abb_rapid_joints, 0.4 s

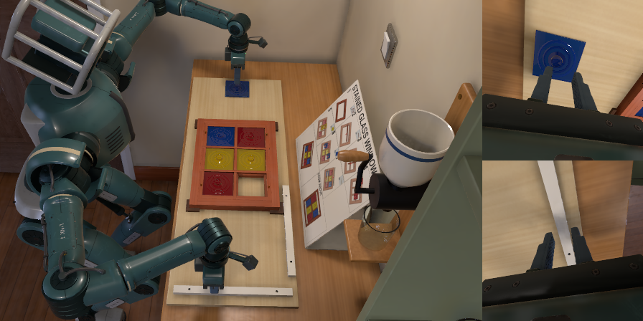R joints 112 76 -110 107 -85 89 -150, 410 -390 65, 0 0 -100, 0 -100 0, 28. L joints 118 67 -119 95 100 -86 25, 454 398 79, 0 0 -100, 0 -100 0, 32. Torso joints 252. Base. Camera 438 -934 1118, 2 67 -74, 100 1 4
T_ROB_R: MoveAbsJ [111.6,75.7,-110.3,106.9,-84.8,89.0,-149.7], vmax, fine, tool0;
T_ROB_R: g_MoveTo 27.7;
T_ROB_L: MoveAbsJ [118.1,67.3,-118.9,95.4,100.4,-86.3,24.9], vmax, fine, tool0;
T_ROB_L: g_MoveTo 31.6;
Set_torso [251.7];
Set_base [0.0,0.0,0.0];

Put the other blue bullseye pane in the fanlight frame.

T_ROB_L: MoveAbsJ [116.3,67.9,-119.1,93.9,99.2,-84.8,23.0], vmax, fine, tool0;
Set_base [0.1,0.0,0.0];
